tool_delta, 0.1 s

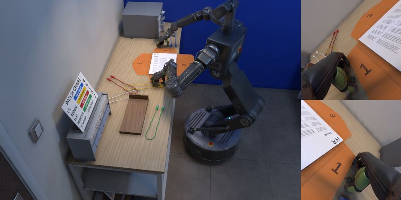R 66 1349 2098, 2 100 0, -100 2 -7, 27, tips 16 18 106, 16 76 108, 6 44 74, -10 40 66, -21 39 60. L 14 1352 1603, 1 100 0, 97 -1 -26, 27, tips 16 -18 107, 16 -76 108, 6 -44 74, -10 -40 66, -21 -39 60. Base. Camera 1351, -2 69 72, 100 4 0

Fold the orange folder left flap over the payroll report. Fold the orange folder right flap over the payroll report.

R506502493484500500501t500500500i500501501m500500500r499500500l500500500 L505500493516500500501t500500500i500499500m499500500r500499500l500500500 B500500500
